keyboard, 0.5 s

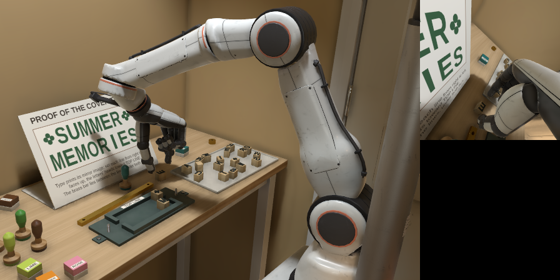R -116 515 1109, 9 100 -2, 58 -3 82, 29, tips 21 32 177, 22 101 178, 9 62 105, -14 57 94, -30 55 85. Base. Camera 571, 2 37 93, 100 -5 0

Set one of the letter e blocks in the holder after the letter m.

> d1 f4 i3 e10 j3 x1
